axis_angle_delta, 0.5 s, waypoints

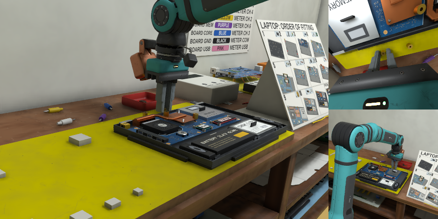R 670 -209 832, 0 0 -100, 33 94 0, 19. Camera 317 675 1086, 36 -90 -27, -91 -39 10

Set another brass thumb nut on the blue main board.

position: 0.0 0.0 0.5; rotation: -0.01 -0.03 1.00 10.0; gripper: 0.0
